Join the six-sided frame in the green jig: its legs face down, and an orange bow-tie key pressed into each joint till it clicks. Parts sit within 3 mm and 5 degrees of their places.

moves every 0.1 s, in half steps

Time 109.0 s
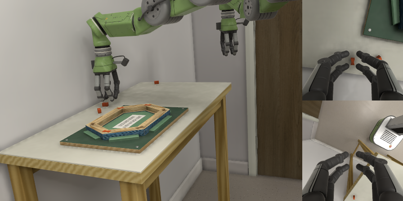C515 R583552634500600500504500400017t518483647i518516647m482516646r482483647e596504559 L455572552500600500471500404016t519516647i518484646m482484646r482517646e509498498

L500524498t500497500i500502500m500502500r500498500
L500516498t500495500i500505500m500505500r500496500
L503510497
L503504497t500496500i500505500m500505500r500496500
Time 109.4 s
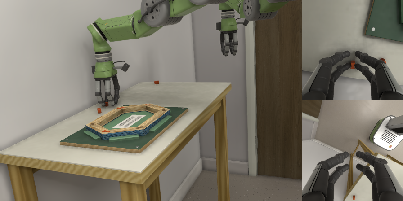C515 R583552634500600500504500400017t518483647i518516647m482516646r482483647e596504559 L455576552500600500472500404009t519512647i518487647m482487647r482514646e508498498

Lt499500500i500501500m500501500r500498500
Lt500495498i500507497m500506497r500494498
Lt500499500i500501500m500501500r500499500
Lt500497499i500504499m500504499r500496499
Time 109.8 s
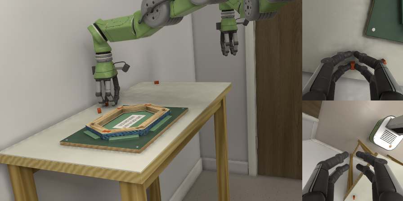C515 R583552634500600500504500400017t518483647i518516647m482516646r482483647e596504559 L455576552500600500472500404000t519508646i518492645m482490646r482511646e509499498

Lt500495498i500508497m500510496r500490496
Lt500491496i500514494m500516493r500485493
L501488496t500502502i500497502m500500501r500499501
L501472496t500503501i500496502m500499501
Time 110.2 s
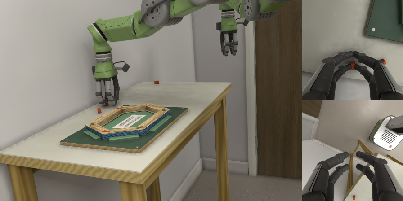C515 R583552634500600500504500400017t518483647i518516647m482516646r482483647e596504559 L455575552500600500472500404000t519507645i518494645m482491646r482510646e509499498

L503458495500504500500t500503501m500499501
L509452490500508500500r500498500
L521460474500518500500
L536472456500530500500i500499500e535534461
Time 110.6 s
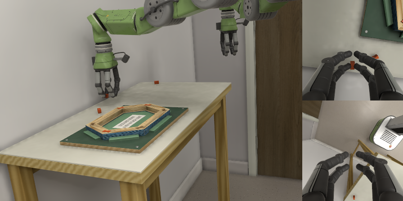C515 R583552634500600500504500400017t518483647i518516647m482516646r482483647e596504559 L456568551500600501468500405003t519510646i518491647m482489647r482511647e512499495

L549486438498538500500r500498499e546550448
L558494428498540500500
L561500423498540500500m500502499r500497499
L561500423499542498500
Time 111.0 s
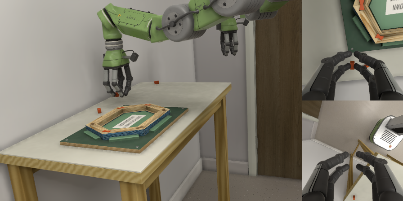C515 R583552634500600500504500400017t518483647i518516647m482516646r482483647e596504559 L468565536499600500441500419004t519510646i518490647m482489647r482510647e523510482

L561502423499542498500
L561502423499540498500
L564502421498540500500m500503499
L563502423498542500500
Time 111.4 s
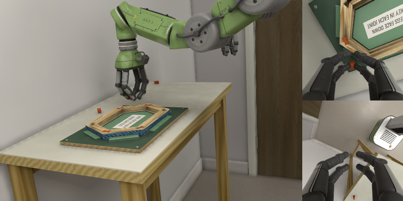C515 R583552634500600500504500400017t518483647i518516647m482516646r482483647e596504559 L479565523499600500422500437004t519510646i518490647m482489647r482510647e537516469

L563502423499542498500r500497499
L561502423499540498500
L561504423499540498500r500497498
L560506427498542500500m500504498
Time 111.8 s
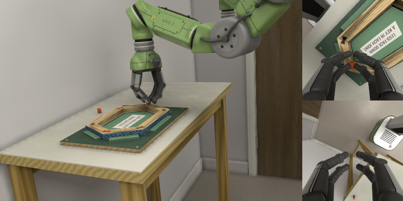C515 R583552634500600500504500400017t518483647i518516647m482516646r482483647e596504559 L493565505499600500406500466004t519510646i518490647m482489647r482510647e550519455

L551510437498540500500
L542512449500536498500
L527510468500526498500
L513508483498514500500
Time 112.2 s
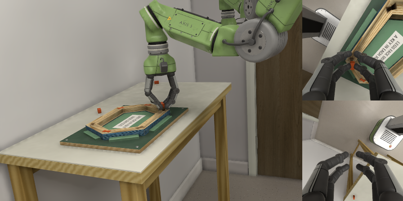C515 R583552634500600500504500400017t518483647i518516647m482516646r482483647e596504559 L502567495500600501400500491004t519510646i518490647m482490646r482510646e561521447

L504506493m500504499
hold
hold
hold
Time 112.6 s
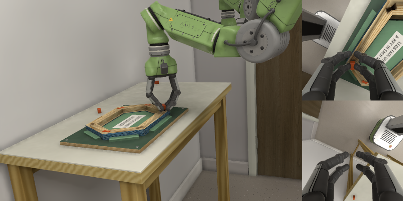C515 R583552634500600500504500400017t518483647i518516647m482516646r482483647e596504559 L503568494500600500400500493004t519510646i518490647m482490647r482510646e561521446

hold
Lr500496499
L500500498
L500502500
L498504500
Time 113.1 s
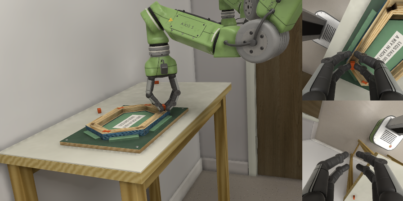C515 R583552634500600500504500400017t518483647i518516647m482516646r482483647e596504559 L503568494500600500400500493004t519510646i518490647m482490647r482510647e561521446

L500506498
L500506498t500503500i500497500m500501499r500499499
Lt500507500i500493500m500496499r500504499
Re500498500 L500502498t500506500m500495499r500505499e500510500
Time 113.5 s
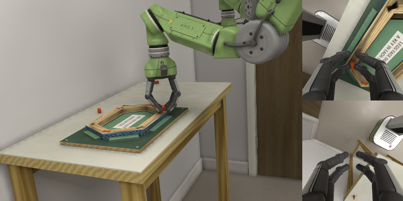C515 R583552634500600500504500400017t518483647i518516647m482516646r482483647e596504559 L502569494500600500400500493012t519514646i518487646m482488646r482512646e561522447

Lm500495499r500506499
Lm500496500r500504500
L500496498m500498501r500502501
L502494499
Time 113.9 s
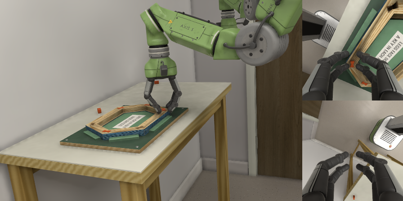C515 R583552634500600500504500400017t518483647i518516647m482516646r482483647e596504559 L502569494500600500400500493017t519516646i518483647m482484646r482516646e561523447

L502492499
L500492498
hold
hold
hold
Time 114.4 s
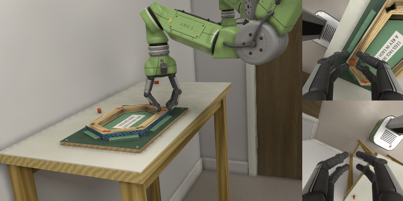C515 R583552634500600500504500400017t518483647i518516647m482516646r482483647e596504559 L502568494500600500400500493017t519516646i518483647m482484647r482516647e561522447

L511500499
L521500499
L523498500
L517498498
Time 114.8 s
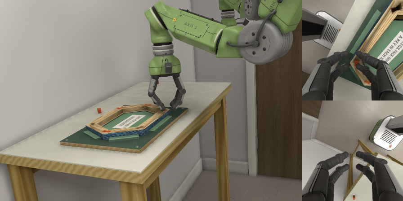C515 R583552634500600500504500400017t518483647i518516647m482516646r482483647e596504559 L506568494499600500400499493017t519516646i518483647m482484647r482516647e562522445

L511502499
L504506499
L500510500
L499512498
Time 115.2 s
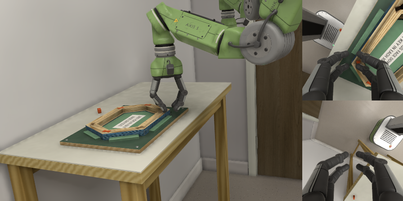C515 R583552634500600500504500400017t518483647i518516647m482516646r482483647e596504559 L506569495499600500400499493017t519516646i518483647m482484647r482515646e563522444

L500516498
L503520497r500502501
L505522497r500504502
L505524497t500501501r500505503
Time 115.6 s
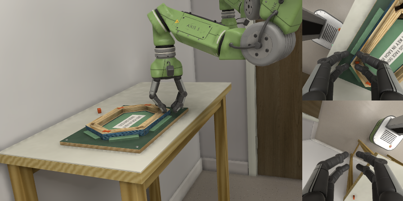C515 R583552634500600500504500400017t518483647i518516647m482516646r482483647e596504559 L506570495498600500400498493016t519515645i518483647m482484647r482513644e563523444

L505524497
Lt500502502r500506504
Lr500507504
Lr500508505
L505522497r500509505
L505512497t500503503r500510505
L505500497r500511505
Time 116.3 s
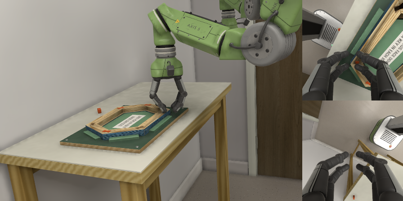C515 R583552634500600500504500400017t518483647i518516647m482516646r482483647e596504559 L506569495498600500400498493017t519516647i518483647m482484647r482514646e563523444

L498486501t500503502
L486474507r500509503
L463474524500498498500t500499499r500502500
L442480541500496498500t500498498r500495498
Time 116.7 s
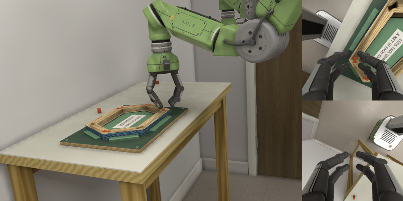C515 R583552634500600500504500400017t518483647i518516647m482516646r482483647e596504559 L503565497500600500400500492019t519518648i518483647m482484647r482523649e559521448

L424490555500494500500r500494497
L412496562500494500500r500495498
L408498567502492500500
L406498567501492502500
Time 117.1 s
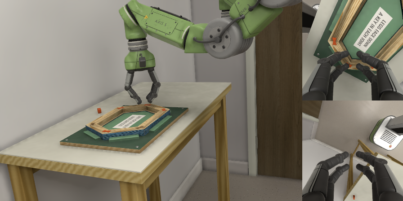C515 R583552634500600500504500400017t518483647i518516647m482516646r482483647e596504559 L485564510501600500401501488017t519516647i518483647m482484647r482517647e542519462

L407498565501494502500
L409498565501494502500
L408500567501492502500
L409504565501492502500
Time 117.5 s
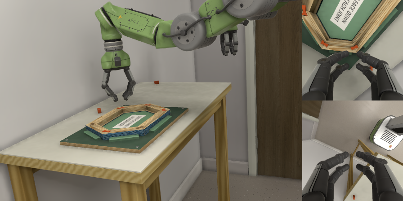C515 R583552634500600500504500400017t518483647i518516647m482516646r482483647e596504559 L466564524501600499402501483017t519517647i518483647m482484647r482517647e524513476

L412508562501494502500
L422510556501494502500
L440510542
L460508527503498505500
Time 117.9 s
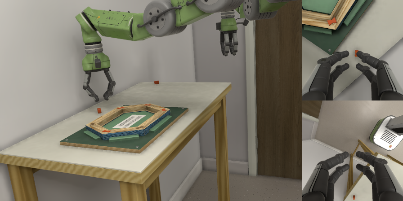C515 R583553634500600500504500400017t518483647i518516647m482516646r482483647e596504559 L449566536502600499402501479017t519517647i518483647m482484647r482517647e509504488

L482504512
L496500501501498502500
hold
hold
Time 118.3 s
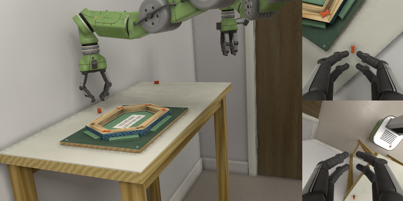C515 R583552634500600500504500400017t518483647i518516647m482516646r482483647e596504559 L447567538500600500403500478017t519517647i518483647m482484647r482517647e507502490

hold
L500508500
L500518500
L500524498
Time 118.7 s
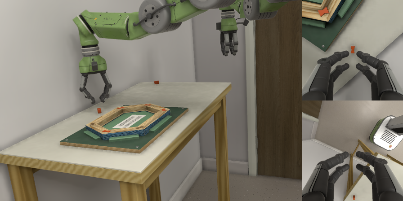C515 R583552634500600500504500400017t518483647i518516647m482516646r482483647e596504559 L446569538500600500403500478017t519517647i518483647m482484647r482517647e507502490

L501526496
L503528497
L500526498t500497500i500503500m500503500r500497500
L500518498t500495500i500505500m500505500r500494500
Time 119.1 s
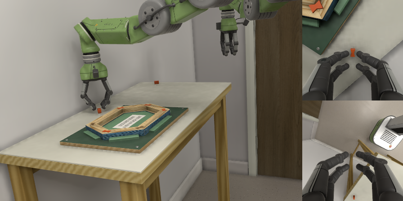C515 R583552634500600500504500400017t518483647i518516647m482516646r482483647e596504559 L446575538500600500403500478017t519516647i518484647m482484647r482516647e506504490

L500510498m500505500
Lt500496500i500505500m500504500r500495500
L503500497t500495498i500508497m500508497r500492497
Lt500498500i500502500m500502500r500498500
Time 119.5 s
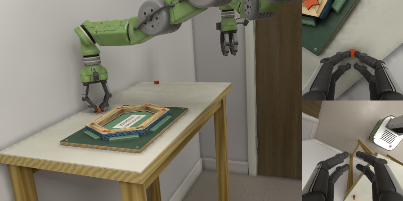C515 R583552634500600500504500400017t518483647i518516647m482516646r482483647e596504559 L446576538500600500403500478006t519511646i518489646m482490646r482510647e506504490

Lt500497499i500505498m500505498r500495498
L500496498t500494497i500509496m500507497r500492496
L500482498t500492496i500512494m500510495r500490495
L501468496t500494497i500509496m500507497r500493497
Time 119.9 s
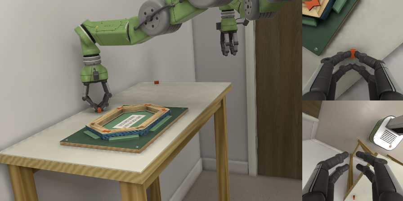C515 R583552634500600500504500400017t518483647i518516647m482516646r482483647e596504559 L446575538500600500403500478003t519509646i518491646m482494645r482506645e506504490

L502458490i500509496m500507497r500493497
L503454480500502500500t500493497i500511496m500508497r500491497
L504462453500504500500t500492497m500509496r500491496
Re500498502 L507476423500506500500e520532454
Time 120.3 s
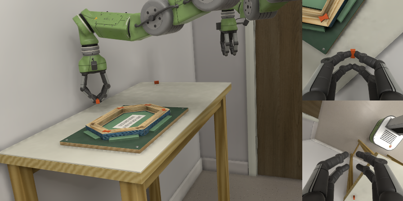C515 R583553634500600500504500400017t518483647i518516647m482516646r482483647e596504559 L447566534499600500402499479003t519509646i518491646m482494645r482506645e508504487

L509488401500508500500m500508496r500492496e527540443
L510496389500508498500t500494498i500510496m500507497r500493497e528536439
L510500383500510498500i500509497m500506498r500494498e530534438
L510502381498510500500t500495498i500508497m500505498r500495498
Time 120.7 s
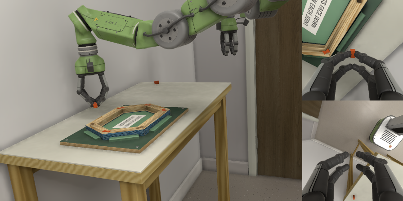C515 R583552634500600500504500400017t518483647i518516647m482516646r482483647e596503559 L448565515500600501401500484003t519509646i518491646m482494645r482506645e515513474

L509504385498510500500t500496498i500506497m500504498r500496498
L509506391498508500500i500505498m500503499r500497499
L509510409498506500500t500497499i500504498m500502499r500498499
L506510429498506500500
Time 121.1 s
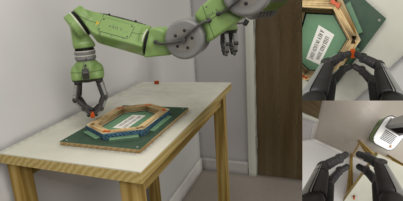C515 R583552634500600500504500400017t518483647i518516647m482516646r482483647e596503559 L450566490499600501400499491004t519510646i518490646m482493645r482506645e522518463

L503508455i500505498
L502506478
hold
L502502499
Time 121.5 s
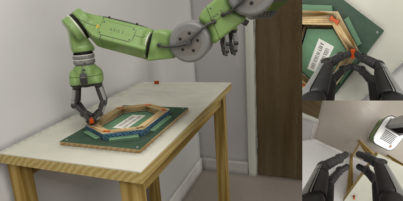C515 R583552634500600500504500400017t518483647i518516647m482516646r482483647e596503559 L451568484500600500400500493004t519510646i518490646m482493645r482506645e523519461

Li500504499
Lt500497499m500502500r500498500
hold
hold
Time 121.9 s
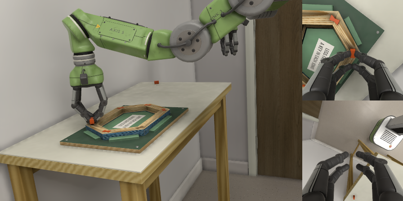C515 R583552634500600500504500400017t518483647i518516647m482516646r482483647e596503559 L451568484500600500400500492004t519510646i518490647m482493646r482507646e523519461

Lt500498499i500503499m500501499r500500499
L500500500500502500500t500499499i500502499m500500499
Lm500499500r500501500
L500502500
L502504500t500496499i500505498m500504499r500496499
